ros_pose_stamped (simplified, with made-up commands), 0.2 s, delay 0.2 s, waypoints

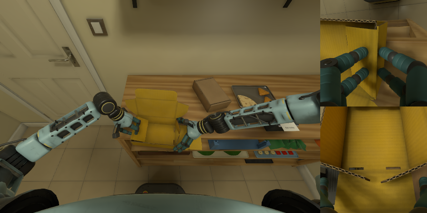R 384 -85 894, 7 70 -71, 99 -10 0, 112, tips 18 -82 121, 19 84 120, -19 80 123, -19 -80 123. L 394 132 928, -2 -31 -95, 9 95 -31, 14, tips 18 15 131, 19 -15 130, -19 -15 130, -19 14 130. Base. Head 0 54. Camera 124 0 1501, 58 0 -81, 0 -100 0
right_pose: {position: {x: 0.3835, y: -0.0852, z: 0.8942}, orientation: {x: -0.686, y: -0.619, z: -0.283, w: 0.256}}
right_gripper: {position: 0.1117}
right_thumb: {thumb_x: 0.0181, thumb_y: -0.0823, thumb_z: 0.1207}
right_index: {index_x: 0.0186, index_y: 0.0844, index_z: 0.1199}
right_middle: {middle_x: -0.0186, middle_y: 0.0795, middle_z: 0.1227}
right_ring: {ring_x: -0.0186, ring_y: -0.0797, ring_z: 0.1228}
left_pose: {position: {x: 0.3936, y: 0.1318, z: 0.9283}, orientation: {x: -0.045, y: -0.987, z: 0.157, w: 0.005}}
left_gripper: {position: 0.0143}
left_thumb: {thumb_x: 0.0185, thumb_y: 0.0150, thumb_z: 0.1306}
left_index: {index_x: 0.0186, index_y: -0.0155, index_z: 0.1300}
left_middle: {middle_x: -0.0186, middle_y: -0.0151, middle_z: 0.1298}
left_ring: {ring_x: -0.0186, ring_y: 0.0143, ring_z: 0.1300}
base: {forward: 0.0000, left: 0.0000, turn_left: 0.000}
head: {pan: 0.001, tilt: 0.949}

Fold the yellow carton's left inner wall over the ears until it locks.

right_pose: {position: {x: 0.3837, y: -0.0851, z: 0.8936}, orientation: {x: -0.685, y: -0.620, z: -0.283, w: 0.257}}
right_thumb: {thumb_x: 0.0180, thumb_y: -0.0823, thumb_z: 0.1207}
right_index: {index_x: 0.0186, index_y: 0.0812, index_z: 0.1210}
right_middle: {middle_x: -0.0186, middle_y: 0.0821, middle_z: 0.1209}
right_ring: {ring_x: -0.0186, ring_y: -0.0822, ring_z: 0.1211}
left_pose: {position: {x: 0.3936, y: 0.1268, z: 0.9083}, orientation: {x: -0.045, y: -0.999, z: 0.006, w: -0.003}}
left_gripper: {position: 0.0230}
left_thumb: {thumb_x: 0.0185, thumb_y: 0.0193, thumb_z: 0.1300}
left_index: {index_x: 0.0186, index_y: -0.0209, index_z: 0.1306}
left_middle: {middle_x: -0.0186, middle_y: -0.0204, middle_z: 0.1302}
left_ring: {ring_x: -0.0186, ring_y: 0.0190, ring_z: 0.1297}
base: {forward: 0.0001, left: 0.0005, turn_left: 0.000}
head: {pan: 0.010, tilt: 0.944}
